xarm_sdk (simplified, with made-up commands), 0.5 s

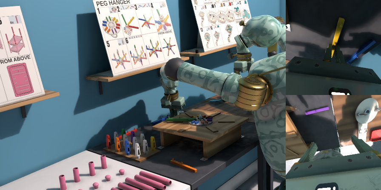R 358 -126 189, 1 -1 -100, 0 -100 1, 110. L 646 48 25, 5 -20 -98, 97 22 0, 11. Base. Camera -496 1411 610, 69 -69 -24, -72 -69 -9
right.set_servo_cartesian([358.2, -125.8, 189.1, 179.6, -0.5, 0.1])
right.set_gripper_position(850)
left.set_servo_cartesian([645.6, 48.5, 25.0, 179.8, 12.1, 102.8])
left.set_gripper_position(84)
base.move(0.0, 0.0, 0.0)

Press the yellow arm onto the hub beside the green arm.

right.set_servo_cartesian([357.6, -125.5, 189.4, 179.6, -0.5, 0.1])
left.set_servo_cartesian([596.0, 72.7, 94.5, 167.5, 10.6, 66.5])
left.set_gripper_position(0)
base.move(0.2, 0.1, 0.0)
